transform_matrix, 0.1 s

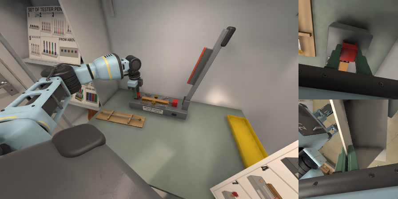R 353 -311 281, -41 28 -87, 72 -49 -50, 3. L 555 439 88, 1 -1 -100, 94 34 1, 30. Base. Head 37 39. Camera 174 51 483, 62 46 -63, 60 -80 0
right matrix: 0.561 0.717 -0.414 0.353 0.828 -0.487 0.279 -0.311 -0.001 -0.499 -0.867 0.281; gripper: 0.003
left matrix: -0.336 0.942 0.015 0.555 0.942 0.336 -0.010 0.439 -0.014 0.011 -1.000 0.088; gripper: 0.030
base: 0.000 0.000 0.000
head: 0.641 0.681

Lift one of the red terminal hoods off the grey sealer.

right matrix: 0.561 0.715 -0.417 0.352 0.828 -0.486 0.281 -0.311 -0.002 -0.503 -0.864 0.282; gripper: 0.000
left matrix: -0.336 0.942 0.015 0.555 0.942 0.336 -0.011 0.439 -0.015 0.010 -1.000 0.094; gripper: 0.000
head: 0.640 0.680
